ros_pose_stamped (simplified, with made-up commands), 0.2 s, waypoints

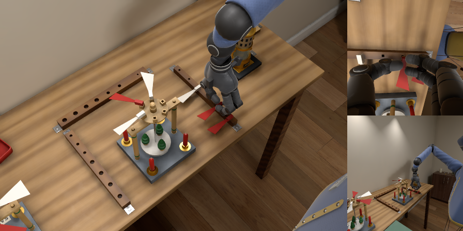R 560 -155 898, -10 0 -100, -98 17 10, 3, tips 0 -16 159, 15 10 160, -15 10 161. Base. Camera 192 506 1972, 35 -42 -84, -76 -64 0
pose: {position: {x: 0.5602, y: -0.1546, z: 0.8978}, orientation: {x: 0.642, y: -0.765, z: -0.031, w: 0.038}}
gripper: {position: 0.0030}
thumb: {thumb_x: 0.0000, thumb_y: -0.0158, thumb_z: 0.1587}
index: {index_x: 0.0152, index_y: 0.0097, index_z: 0.1603}
middle: {middle_x: -0.0152, middle_y: 0.0099, middle_z: 0.1608}
base: {forward: 0.0000, left: 0.0000, turn_left: 0.000}

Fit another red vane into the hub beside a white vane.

pose: {position: {x: 0.5605, y: -0.1548, z: 0.9098}, orientation: {x: 0.642, y: -0.765, z: -0.034, w: 0.036}}
gripper: {position: 0.0000}
thumb: {thumb_x: 0.0000, thumb_y: -0.0078, thumb_z: 0.1546}
index: {index_x: 0.0152, index_y: 0.0031, index_z: 0.1567}
middle: {middle_x: -0.0152, middle_y: 0.0030, middle_z: 0.1566}
base: {forward: 0.0000, left: -0.0001, turn_left: -0.001}
